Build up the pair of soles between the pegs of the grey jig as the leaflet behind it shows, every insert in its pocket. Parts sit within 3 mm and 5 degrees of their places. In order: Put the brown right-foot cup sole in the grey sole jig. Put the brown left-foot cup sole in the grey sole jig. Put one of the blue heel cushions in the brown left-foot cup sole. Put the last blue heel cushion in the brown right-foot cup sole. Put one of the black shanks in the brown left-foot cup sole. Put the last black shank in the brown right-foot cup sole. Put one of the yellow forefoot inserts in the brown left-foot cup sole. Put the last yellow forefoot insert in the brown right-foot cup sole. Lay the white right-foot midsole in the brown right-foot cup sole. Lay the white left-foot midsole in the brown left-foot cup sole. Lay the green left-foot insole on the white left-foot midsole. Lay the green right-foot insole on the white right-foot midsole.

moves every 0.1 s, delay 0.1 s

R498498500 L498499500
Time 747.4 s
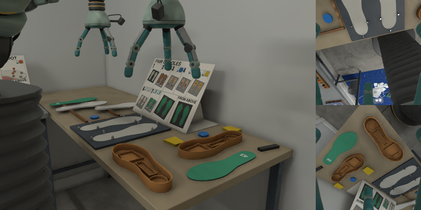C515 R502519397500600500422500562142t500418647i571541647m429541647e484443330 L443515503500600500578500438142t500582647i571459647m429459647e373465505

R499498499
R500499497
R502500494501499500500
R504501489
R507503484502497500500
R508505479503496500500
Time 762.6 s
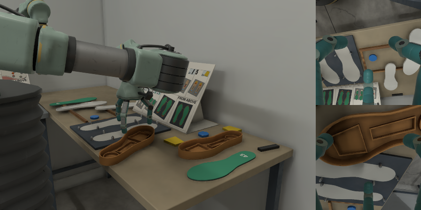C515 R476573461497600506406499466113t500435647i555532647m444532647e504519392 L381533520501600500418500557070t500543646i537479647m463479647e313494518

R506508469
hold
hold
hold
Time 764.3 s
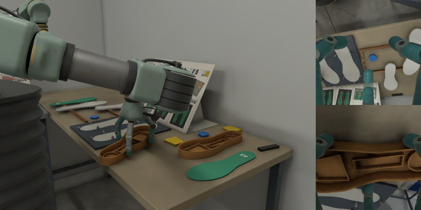C515 R477587454495600506409498459113t500435647i556532647m444532647e504527385 L381533520500600500418500557070t500543646i537479647m463479647e314494518

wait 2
Rt500510500i493496500m507496500
Rt500513500i490494500m510494500
Ri490494500m510494500
Rt500506500i496498500m499500500
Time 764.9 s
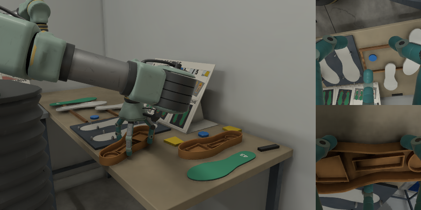C515 R477587454495600506409498459098t500444647i549528647m449529647e504528385 L381533520500600500418500557070t500543646i537479647m463479647e314494518

Rt500506500i496498500
Rt500496500i497499500m502498500
Rt500499500i492496499m510494500
Rt500505500i487493499m516490500
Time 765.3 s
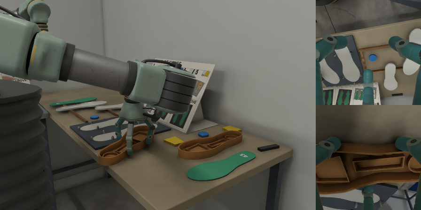C515 R477587454495600506409498459097t500444647i546526647m448530647e504527385 L381533520500600500418500557070t500543646i537479647m463479647e314494518

Rt500509500i486493499m517490500
Rt500510499i484493498m519489498
Rt500511499m519489498
hold
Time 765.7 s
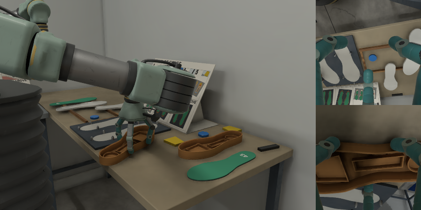C515 R477587454495600506409498459088t500446647i540519646m450529647e504528385 L381533520500600500418500557070t500543646i537479647m463479647e314494518

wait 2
R500493498
R500486498
R500472501500502500500
R499461508499505500500
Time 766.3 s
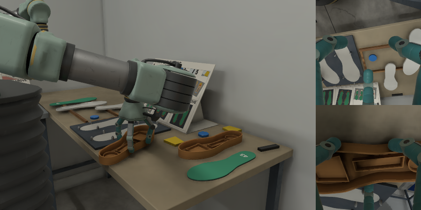C515 R477586454495600506409498459087t500447646i540518646m450530647e505526385 L381533520500600500418500557070t500543646i537479647m463479647e314494518

R495459524498511499500
R489464541497517499500
R484476555497521499500
R482487563497524498500
